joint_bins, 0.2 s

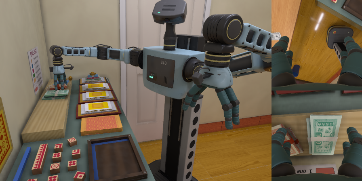R joints 89 78 -82 74 88 -97 -66, 455 -543 73, -1 1 -100, 46 89 0, 112, tips 19 -70 128, 19 70 129, -19 70 128, -19 -71 128. L joints 11 113 9 102 -63 104 -75, 367 434 235, 0 0 -100, 0 -100 0, 112, tips 19 66 131, 19 -66 131, -19 -66 131, -19 66 131. Torso joints 621. Base. Camera 829 676 472, -60 -73 -34, -78 63 1

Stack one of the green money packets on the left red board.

130 119 124 119 129 130 128 255 128 128 128 128 128 128 128 128 128 128 128 128 129 128 127 129 128 128 128 255 128 128 128 128 128 128 128 128 128 128 128 128 128 128 128 128
